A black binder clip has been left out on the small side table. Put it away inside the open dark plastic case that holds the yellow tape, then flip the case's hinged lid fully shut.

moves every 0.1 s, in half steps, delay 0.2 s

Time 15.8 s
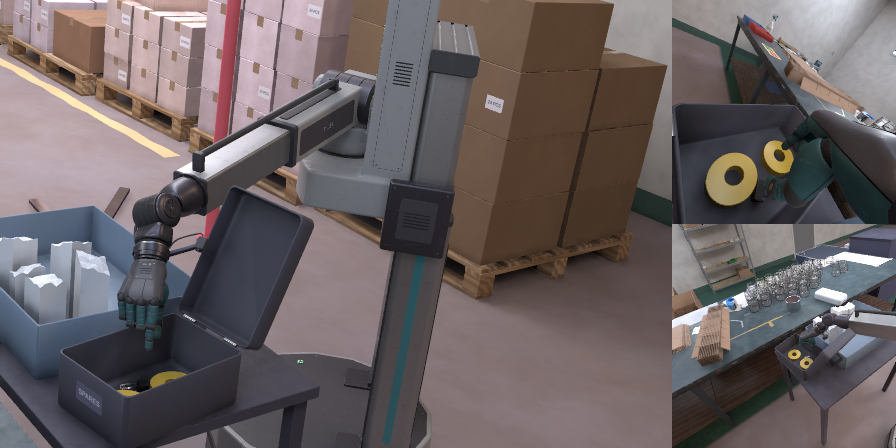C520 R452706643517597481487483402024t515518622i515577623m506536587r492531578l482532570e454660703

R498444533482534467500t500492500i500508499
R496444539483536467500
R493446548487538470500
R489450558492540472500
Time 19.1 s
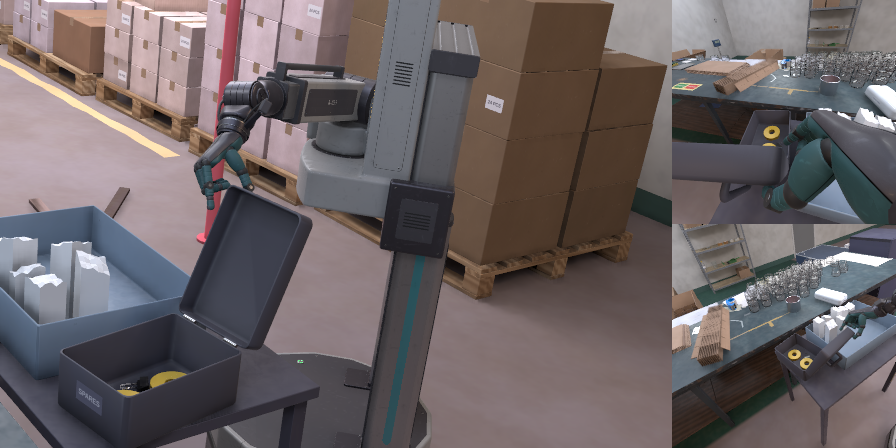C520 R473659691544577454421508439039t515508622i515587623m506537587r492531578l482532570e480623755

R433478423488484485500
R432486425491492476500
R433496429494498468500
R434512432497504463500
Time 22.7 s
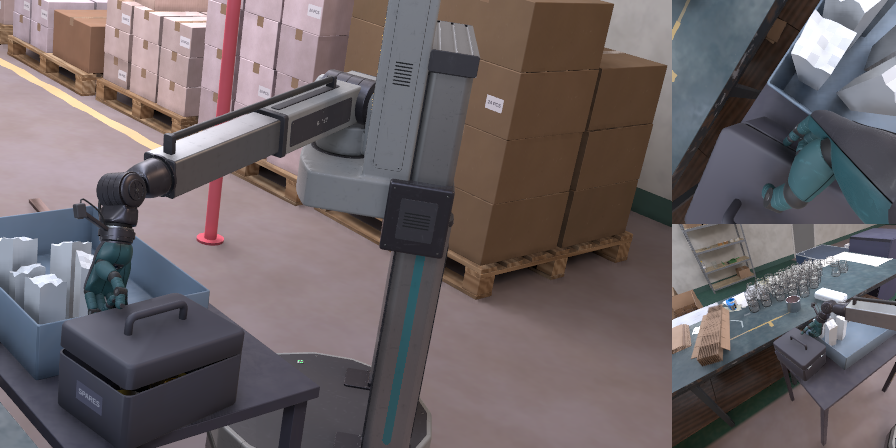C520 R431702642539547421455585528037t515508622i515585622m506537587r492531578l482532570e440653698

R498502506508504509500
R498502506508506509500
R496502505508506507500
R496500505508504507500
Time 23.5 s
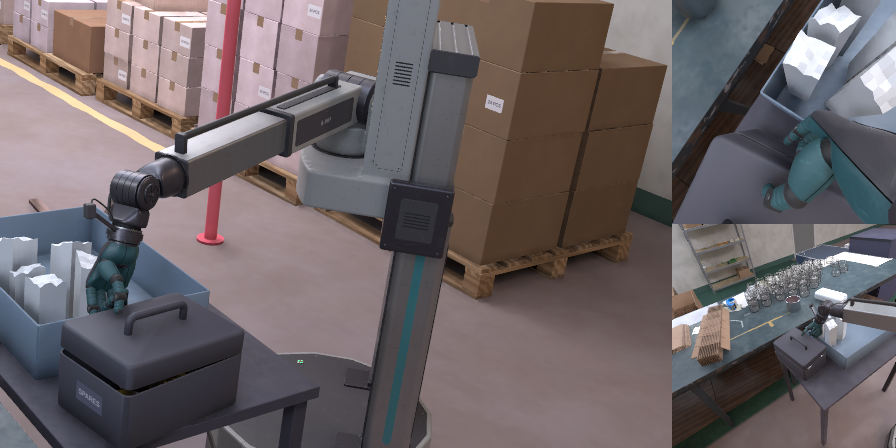C520 R430703644527561426446573542039t515508622i515587622m506537587r492531578l482532570e446651694

R497504503504504506500
R499514504
R499520502501498498500
R497516501
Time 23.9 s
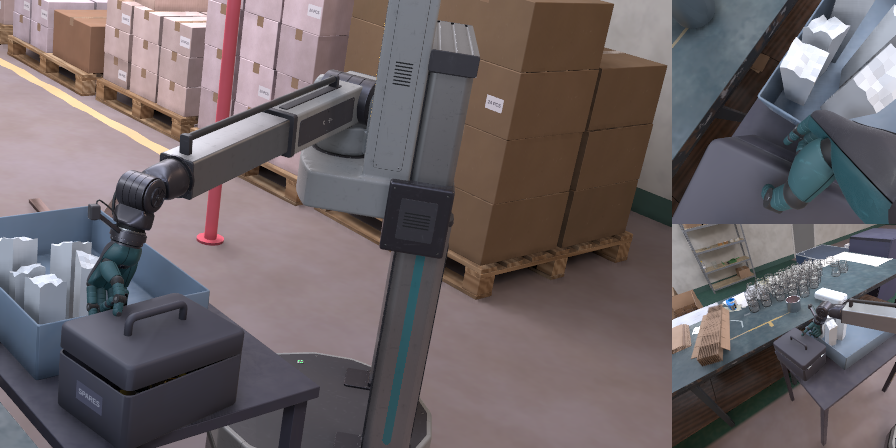C520 R429704644522566428444569546040t516507622i515587622m506537587r492531578l482532570e448651693

R497508501500500500500
Rt497504499
hold
R498502499t497505499
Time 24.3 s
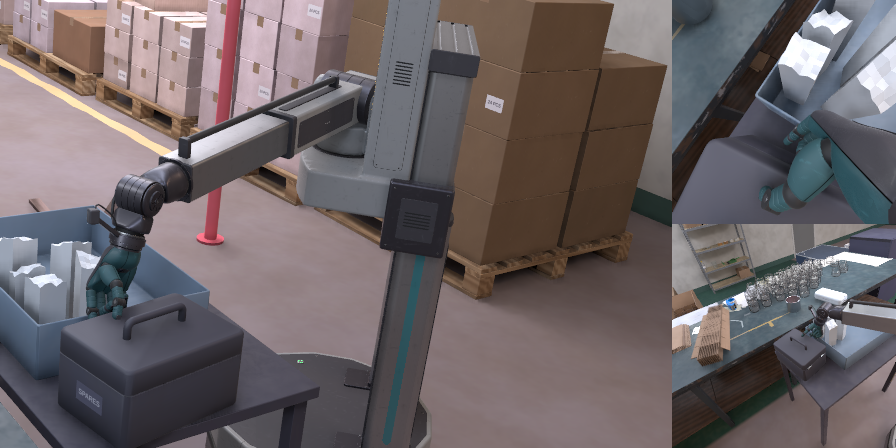C520 R429706645523565427445570545042t517505622i515587622m506537587r492531578l482532570e447653693

R498490499t496506499
R497474501t496507500
R499454502
R503436503t501500500
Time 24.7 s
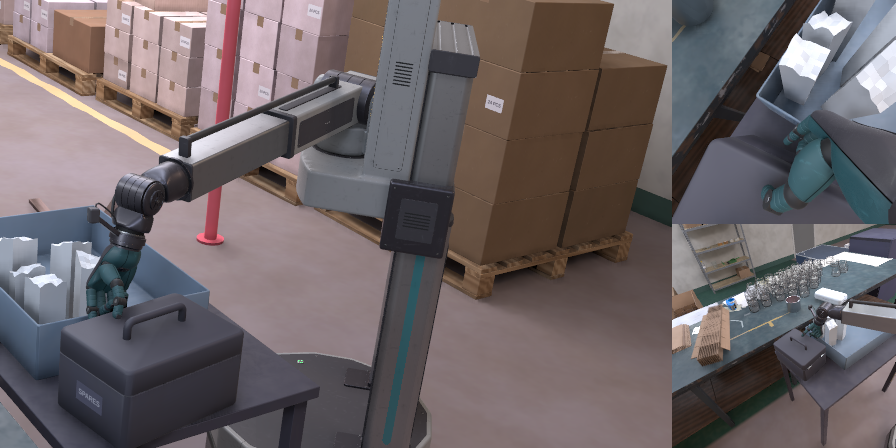C520 R429704644523565428445570545037t514509621i515587622m506537587r492531578l482532570e447650693

R506422506502500501500t502494501i500503500
R505414516506500502500t502490500i500507499
R502406532508500503500t501488500i500509498
R497410547509500503500t500488500i500510498
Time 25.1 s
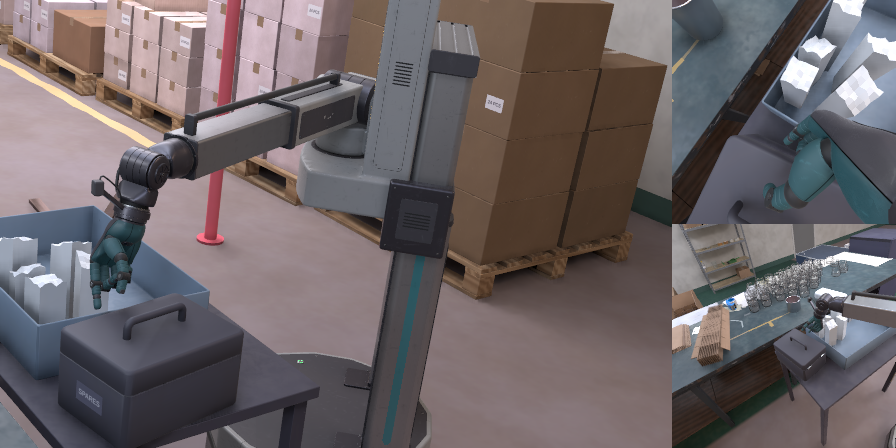C520 R431688646522567429444568547043t515506622i515590622m506537587r492531578l482532570e449636694

R494422555510500501500t500489500i500510497
R493436553510500501500t500492500i501507498
R493454540508500503500
R494470525506500502500
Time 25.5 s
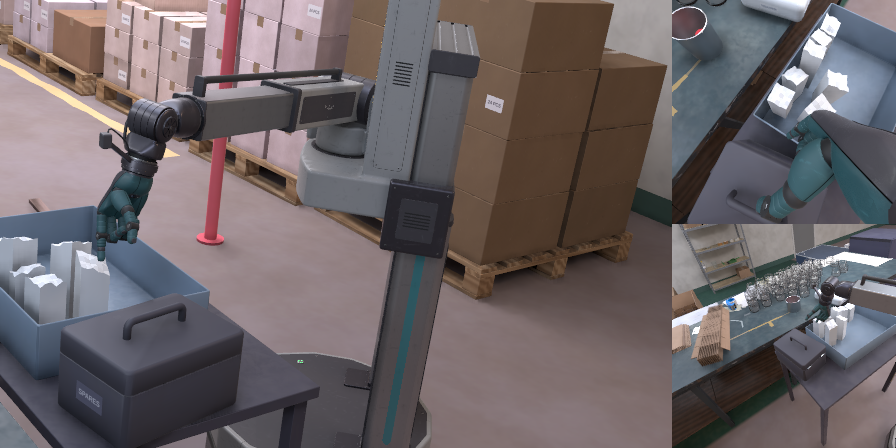C520 R430671657521573434443563552062t515492622i515602619m506537587r492531578l482532570e450620700

R496486513
hold
hold
hold
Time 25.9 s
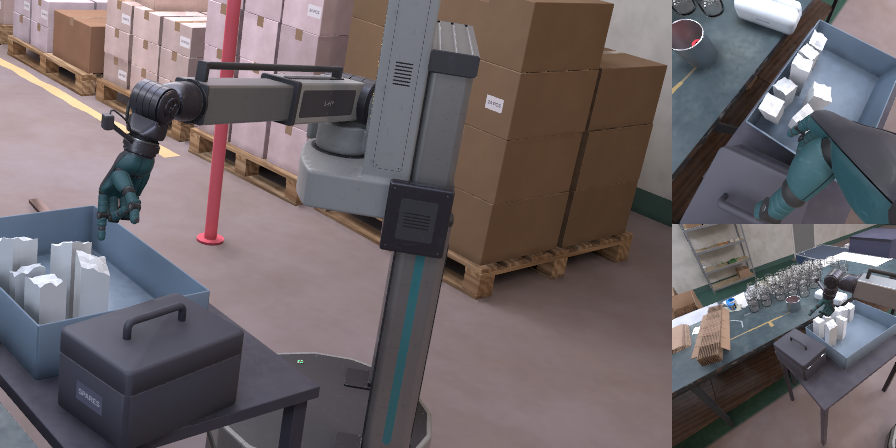C520 R429667660520574436442561554065t515490622i516603619m506537587r492531578l482532570e450616702

hold
hold
hold
hold
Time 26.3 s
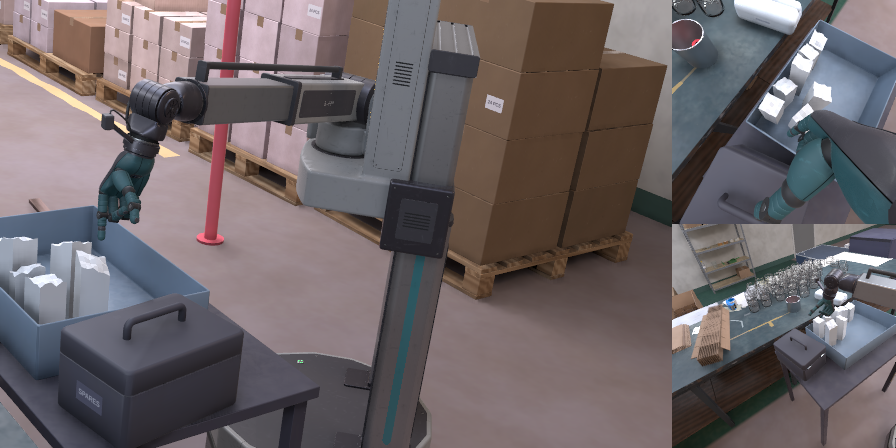C520 R429667660520574436442561554065t515490622i516603619m506537587r492531578l482532570e450616702

hold
hold
hold
hold
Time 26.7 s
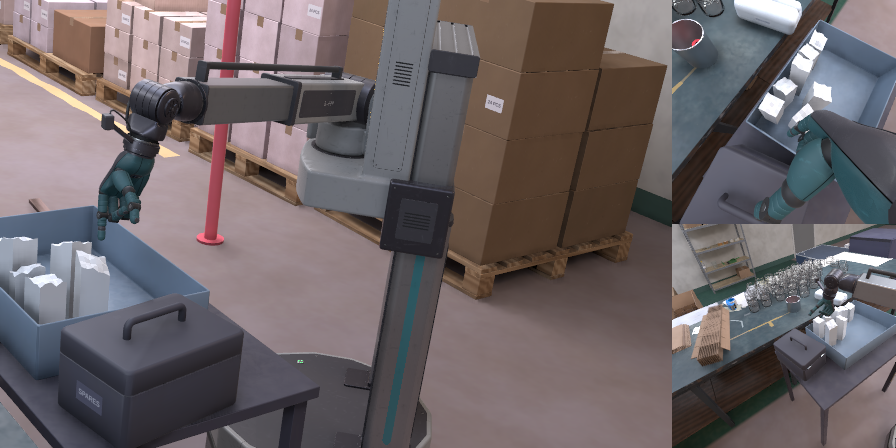C520 R429667660520574436442561554065t515490622i516603619m506537587r492531578l482532570e450616702

done
